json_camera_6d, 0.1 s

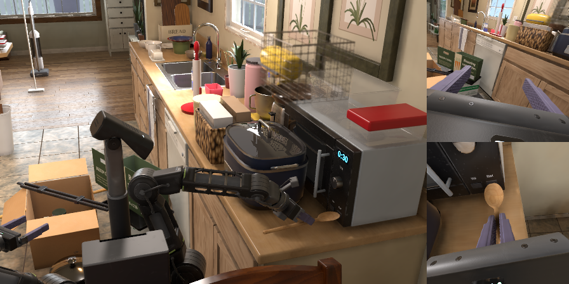R 315 256 1496, 70 46 55, 41 37 -83, 10. L -657 299 1653, 49 -28 82, 87 15 -47, 110. Camera 1804, 0 -92 -40
{"right": {"position": [0.315, 0.256, 1.496], "rotation": [0.587, -0.807, -0.065, 0.412, 0.368, -0.834], "gripper": 0.010}, "left": {"position": [-0.657, 0.299, 1.653], "rotation": [-0.005, -0.947, -0.321, 0.870, 0.154, -0.469], "gripper": 0.110}}

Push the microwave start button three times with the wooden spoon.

{"right": {"position": [0.311, 0.257, 1.495], "rotation": [0.583, -0.810, -0.070, 0.410, 0.367, -0.835], "gripper": 0.000}, "left": {"position": [-0.657, 0.299, 1.653], "rotation": [-0.004, -0.947, -0.320, 0.870, 0.155, -0.468], "gripper": 0.110}}
